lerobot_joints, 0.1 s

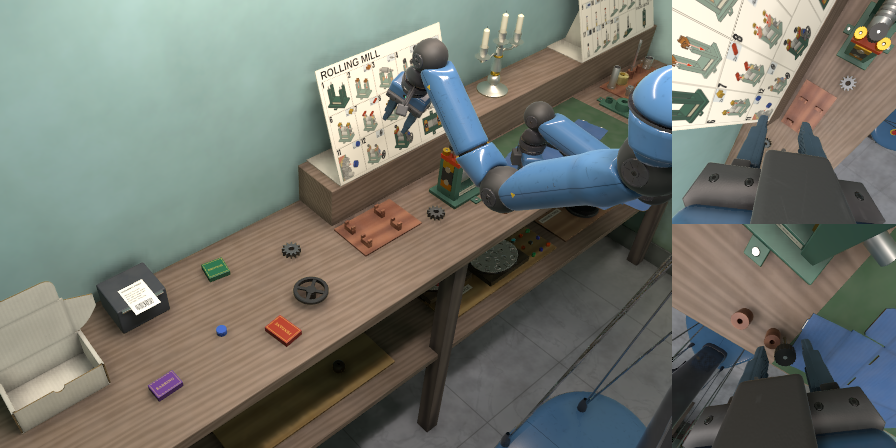R joints -7 16 88 0 -105 -42, 528 -163 52, 0 0 -100, 75 -67 0, 48. L joints -4 43 90 0 -111 -69, 696 176 317, 39 -2 -92, -88 -30 -36, 44. Torso joints 757. Base. Camera -272 1177 1224, 57 -48 -67, -64 -77 1
{"right_j1.pos": -6.8, "right_j2.pos": 15.9, "right_j3.pos": 88.5, "right_j4.pos": -0.2, "right_j5.pos": -104.6, "right_j6.pos": -41.5, "right_grip.pos": 51, "left_j1.pos": -3.7, "left_j2.pos": 43.1, "left_j3.pos": 90.4, "left_j4.pos": 0.0, "left_j5.pos": -110.8, "left_j6.pos": -68.9, "left_grip.pos": 47, "t1.pos": 757.2, "forward.pos": 0.0, "left.pos": 0.0, "turn_left.pos": 0.0}

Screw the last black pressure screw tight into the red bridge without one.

{"right_j1.pos": -6.8, "right_j2.pos": 16.0, "right_j3.pos": 88.3, "right_j4.pos": -0.2, "right_j5.pos": -104.4, "right_j6.pos": -41.5, "right_grip.pos": 8, "left_j1.pos": -3.7, "left_j2.pos": 43.1, "left_j3.pos": 90.4, "left_j4.pos": 0.0, "left_j5.pos": -110.8, "left_j6.pos": -68.9, "left_grip.pos": 47, "t1.pos": 757.2, "forward.pos": 0.0, "left.pos": 0.0, "turn_left.pos": 0.0}
